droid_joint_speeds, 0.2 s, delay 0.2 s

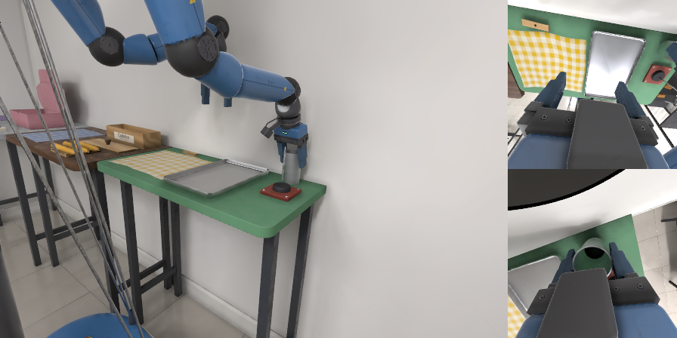R joints 5 18 67 0 -67 2, 605 -259 71, 31 -3 -95, -11 -99 -1, 62. L joints -24 25 87 0 -112 24, 532 14 234, 0 0 -100, 0 -100 0, 94. Torso joints 819. Camera -129 -643 289, 77 56 -30, 60 -80 5

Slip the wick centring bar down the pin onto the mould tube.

[-0.01, -0.08, 0.33, -0.02, -0.23, 0.01, 0.45, 0.09, -0.15, 0.08, -0.05, 0.18, -0.11, 0.00, 0.000]
